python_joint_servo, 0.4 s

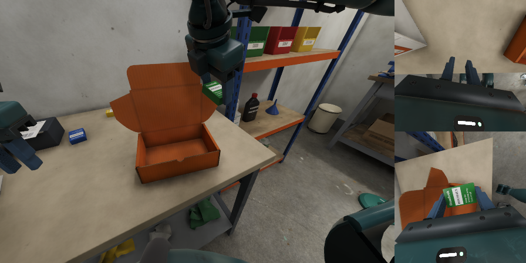R joints 137 29 -102 103 -73 102 -42, 425 -145 1091, 34 -28 -90, -90 -37 -22, 65. L joints 141 60 -120 115 -62 94 -130, 371 272 998, 0 0 -100, 0 -100 0, 26. Torso joints 271. Base. Camera 114 -21 1214, 78 -19 -60, -24 -97 0
right.servo_j([2.390, 0.511, -1.776, 1.805, -1.270, 1.781, -0.735])
right.gripper.move(0.065)
left.servo_j([2.467, 1.047, -2.094, 2.010, -1.081, 1.648, -2.272])
left.gripper.move(0.026)
torso.move(0.271)
base.move(0.000, 0.000, 0.000)

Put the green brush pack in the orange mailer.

right.servo_j([2.260, 0.237, -1.819, 1.598, -1.205, 1.759, -0.551])
right.gripper.move(0.062)
left.servo_j([2.467, 1.048, -2.095, 2.011, -1.082, 1.647, -2.272])
